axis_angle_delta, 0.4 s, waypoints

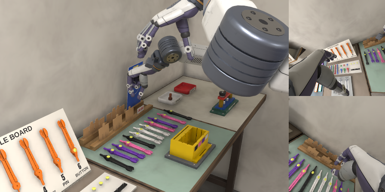R 657 -299 179, 6 -2 -100, 94 -34 7, 4, tips 15 33 124, 16 60 125, 6 44 74, -10 40 66, -22 39 60. L 522 20 433, 0 0 -100, -100 0 0, 96, tips 15 12 123, 21 -106 124, 4 -106 125, -13 -107 122, -28 -104 102. Base. Camera 444 787 643, 15 -91 -39, -98 -18 4

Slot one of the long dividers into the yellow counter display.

right position: 14.4 2.8 -7.7; rotation: -0.71 0.22 0.66 0.1; gripper: 0.4; thumb: 0.0 0.0 0.0; index: 0.0 0.1 0.0; middle: 0.0 0.0 0.1; ring: 0.0 0.0 0.0; little: 0.0 0.0 0.0
left position: 0.0 0.0 0.0
base: 0.0 0.0 0.0
